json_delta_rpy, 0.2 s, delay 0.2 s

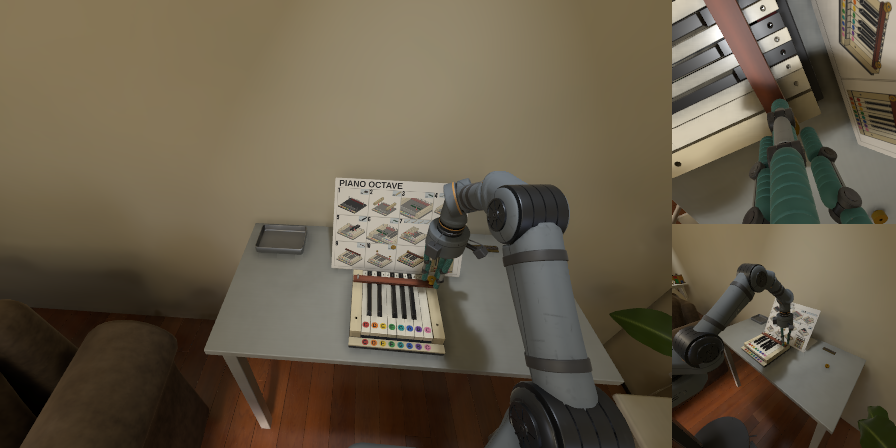R 612 -63 79, 0 0 -100, 95 30 0, 31. Base. Camera 24 176 799, 74 6 -67, 8 -100 0

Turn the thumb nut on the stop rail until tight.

{"arm": {"rotation": {"roll": 0.0, "pitch": 0.0, "yaw": 1.2}, "grip": 0.16}}
